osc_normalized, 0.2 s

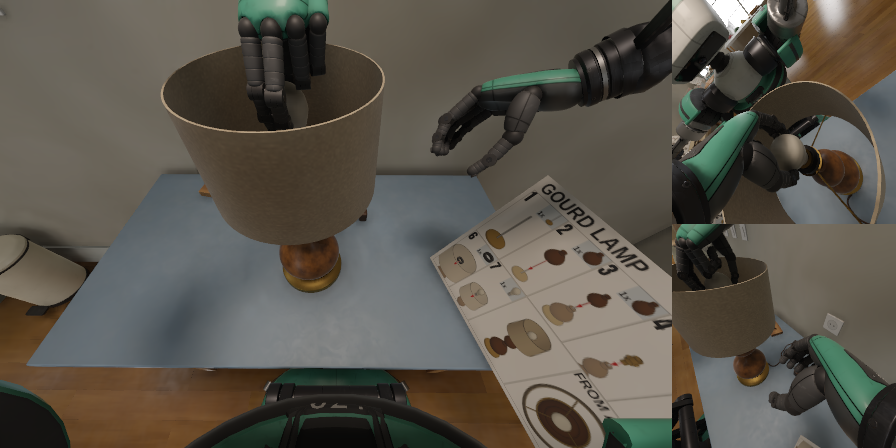R 418 -176 347, -34 47 -81, 82 57 -1, 47, tips 15 16 124, 21 78 125, 4 78 125, -13 78 122, -27 80 110. L 417 63 419, 0 -1 -100, 100 -5 0, 52, tips 14 -14 124, 24 -81 125, 6 -81 125, -10 -43 56, -22 -42 51. Base. Head 0 45. Camera 142 1 550, 60 0 -80, 0 -100 0

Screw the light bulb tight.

[0.000, 0.000, 0.000, 0.000, 0.000, 0.000, 0.01, 0.000, 0.000, 0.000, 0.000, 0.000, 0.000, 0.000, 0.000, 0.000, 0.000, 0.000, 0.000, 0.000, 0.000, 0.000, 0.000, 0.000, 0.000, 0.000, 0.000, 0.000, 0.23, 0.005, 0.035, 0.011, 0.004, -0.025, 0.004, -0.001, -0.020, 0.008, 0.000, 0.000, 0.000, 0.000, 0.000, 0.000, 0.000, 0.000, 0.000, 0.000, 0.000]
